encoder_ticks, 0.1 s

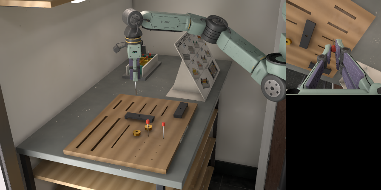R joints 48 116 -87 72 -66 101 15, 795 -84 166, -1 0 -100, 22 -98 0, 9. Torso joints 616. Base. Camera 595 1224 690, 12 -90 -42, -99 -11 -3
2593,3367,1057,2868,1300,3192,2213,9,616,0,0,2048

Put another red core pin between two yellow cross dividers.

2593,3367,1058,2868,1300,3192,2213,0,616,33,-22,1980
